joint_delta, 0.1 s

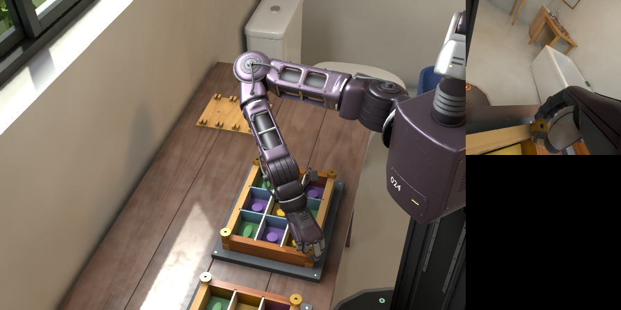R joints 100 56 -125 137 84 -32 -16, 301 -77 77, -1 0 -100, -2 100 0, 16, tips 12 25 104, 20 51 105, 5 56 105, -9 36 47, -18 35 42. Torso joints 652. Base. Camera 737 564 1076, -28 -69 -67, -89 44 -7

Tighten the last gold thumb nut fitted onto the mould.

R493509507509433499587485t508524490i497489496m499485493r500500500l500500500 B500500500
